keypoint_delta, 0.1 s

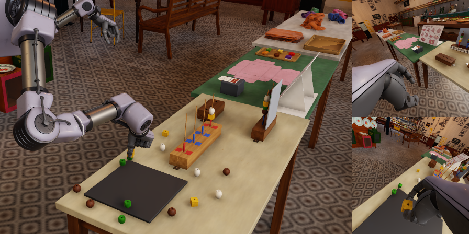R -114 724 1218, -24 97 5, 30 3 95, 9, tips 14 30 124, 22 63 125, 5 44 63, -12 43 56, -27 39 52. L -286 524 1942, 23 93 -30, -70 -6 -71, 18, tips 15 -24 124, 22 -69 126, 5 -44 74, -11 -40 66, -27 -38 59. Base. Camera 857, 2 43 90, 100 -6 0

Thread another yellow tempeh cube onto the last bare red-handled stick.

R539475521503500515501500496t501508498i499492498m500501499r500499500l500501499 L500500500497500497503500503t500500500i500500500m500500500r500500500l500500500 B500500500
